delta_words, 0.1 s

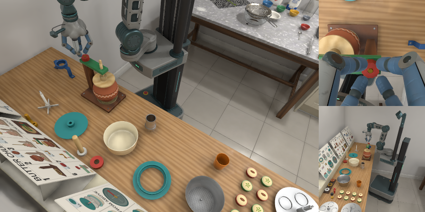R -332 625 801, -1 100 0, -21 0 98, 26, tips 0 -23 157, 23 0 157, 0 23 157, -22 0 158. Base. Camera 921, 5 79 62, 100 -7 0

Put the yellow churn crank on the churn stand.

R left 38 down 3 near 42 ccw 13 close 22t500507496i488500494m500488494r513500494 B500500500
